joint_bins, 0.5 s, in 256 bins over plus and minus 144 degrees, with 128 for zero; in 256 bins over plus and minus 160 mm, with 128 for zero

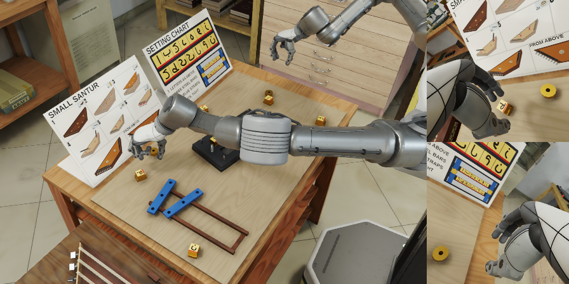R joints 82 73 -87 129 51 -77 99, 623 -257 963, 0 -1 -100, 96 -29 0, 40, tips 14 23 134, 26 79 135, 7 79 135, -11 43 71. L joints 94 64 -114 89 65 -47 88, 784 397 925, 0 -2 -100, -90 -43 1, 40, tips 14 -22 134, 26 -79 135, 7 -79 135, -11 -43 71. Torso joints 661. Base. Camera 163 1063 1843, 36 -62 -70, -86 -50 0

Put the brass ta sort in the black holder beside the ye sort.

128 128 128 128 128 128 128 100 128 128 128 128 128 128 128 128 128 128 128 128 126 119 127 114 136 115 143 98 128 128 128 128 128 128 128 128 128 128 128 128 128 128 128 128
